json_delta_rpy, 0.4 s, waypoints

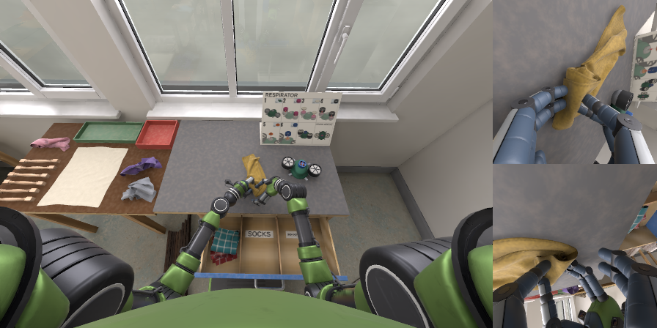R 447 -49 788, 0 65 -76, -98 15 13, 70, tips 0 -44 145, 12 43 147, -12 42 147. L 489 -20 789, 51 -42 -75, 58 -47 67, 22, tips 0 20 145, 12 -19 147, -12 -20 147. Base. Head 0 57. Camera 101 0 1601, 54 0 -84, 0 -100 0

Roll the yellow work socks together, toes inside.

{"right": {"position": {"x": -0.1, "y": 0.6, "z": -0.4}, "rotation": {"roll": 0.5, "pitch": 0.2, "yaw": 0.5}, "index": {"index_x": 0.0, "index_y": 0.3, "index_z": 0.0}, "middle": {"middle_x": 0.0, "middle_y": 0.1, "middle_z": 0.0}}, "left": {"position": {"x": -1.3, "y": 0.8, "z": -2.9}, "rotation": {"roll": -1.9, "pitch": -2.8, "yaw": 0.1}, "grip": 0.00, "thumb": {"thumb_x": 0.0, "thumb_y": -7.0, "thumb_z": 0.1}, "index": {"index_x": 0.0, "index_y": 7.9, "index_z": 0.1}, "middle": {"middle_x": 0.0, "middle_y": 8.4, "middle_z": -0.2}}, "base": {"forward": 0.2, "left": 0.0, "turn_left": 0.0}}
